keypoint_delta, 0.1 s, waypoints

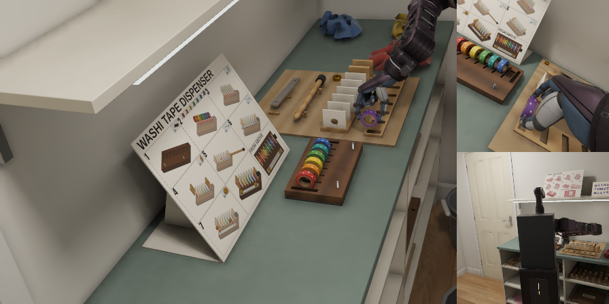R 255 722 1241, -13 95 -27, -91 0 42, 23, tips 13 14 104, 13 63 105, 6 37 53, -8 35 48, -18 34 44. Base. Camera 785, -7 53 85, 99 14 0

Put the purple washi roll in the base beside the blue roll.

R439492465498506529525506515t501516497i501484497m500500500r499501499l500501499 B500500500
